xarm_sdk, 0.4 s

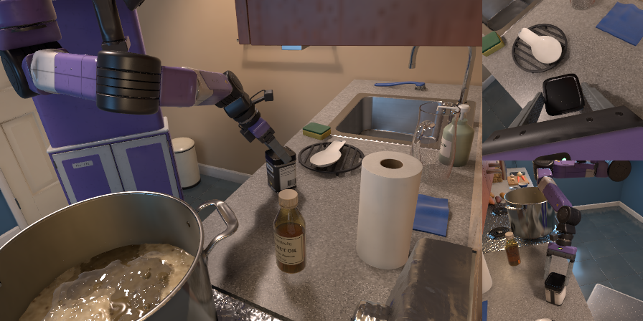R 346 569 117, -7 54 -84, 99 13 0, 81. Camera 1233 298 588, -87 15 -46, 22 97 -10
arm.set_servo_cartesian([346.1, 568.7, 117.2, 180.0, -32.8, 97.6])
arm.set_gripper_position(622)

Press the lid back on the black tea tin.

arm.set_servo_cartesian([347.1, 569.3, 120.7, 179.9, -32.0, 97.6])
arm.set_gripper_position(546)
